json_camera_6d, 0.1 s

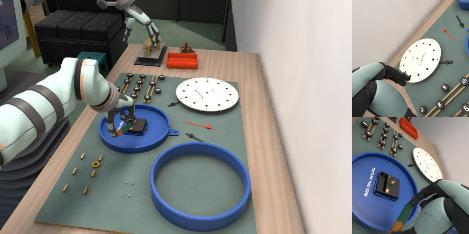R -129 25 672, -3 80 59, 61 -46 65, 30, tips 13 10 105, 13 68 105, 5 37 54. L -115 -242 884, -10 79 61, -99 -15 4, 81, tips 13 10 103, 18 -89 104, 3 -90 105. Base. Camera 520, 3 -80 -60
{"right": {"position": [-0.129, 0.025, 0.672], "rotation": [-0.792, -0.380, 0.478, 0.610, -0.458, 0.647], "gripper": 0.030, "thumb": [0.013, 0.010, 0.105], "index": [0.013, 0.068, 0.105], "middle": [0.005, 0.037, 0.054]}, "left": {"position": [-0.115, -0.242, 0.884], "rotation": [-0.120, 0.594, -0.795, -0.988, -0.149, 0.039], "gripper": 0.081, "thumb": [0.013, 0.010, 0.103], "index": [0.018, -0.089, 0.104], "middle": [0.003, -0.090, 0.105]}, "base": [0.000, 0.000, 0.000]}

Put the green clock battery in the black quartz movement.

{"right": {"position": [-0.130, -0.010, 0.718], "rotation": [-0.940, -0.226, 0.255, 0.340, -0.556, 0.759], "gripper": 0.015, "thumb": [0.014, 0.024, 0.103], "index": [0.014, 0.055, 0.104], "middle": [0.005, 0.037, 0.053]}, "left": {"position": [-0.115, -0.243, 0.884], "rotation": [-0.121, 0.593, -0.796, -0.988, -0.148, 0.039], "gripper": 0.081, "thumb": [0.013, 0.010, 0.103], "index": [0.018, -0.089, 0.104], "middle": [0.003, -0.090, 0.105]}, "base": [0.000, 0.000, 0.000]}
